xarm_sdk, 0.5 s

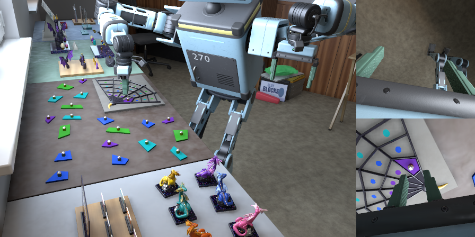R 448 -241 874, 0 0 -100, 83 56 0, 29. L 368 429 1050, 0 0 -100, 0 -100 0, 110. Base. Camera 1369 626 1388, -75 -48 -46, -55 84 3
right.set_servo_cartesian([447.5, -240.7, 873.7, -179.9, -0.1, 124.0])
right.set_gripper_position(221)
left.set_servo_cartesian([367.8, 428.5, 1050.1, -180.0, 0.0, 0.0])
left.set_gripper_position(850)
base.move(0.0, 0.0, 0.0)

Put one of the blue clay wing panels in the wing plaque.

right.set_servo_cartesian([549.6, -219.5, 874.5, -179.8, -0.2, 124.1])
right.set_gripper_position(308)
left.set_servo_cartesian([368.2, 428.6, 1049.9, -180.0, 0.0, 0.0])
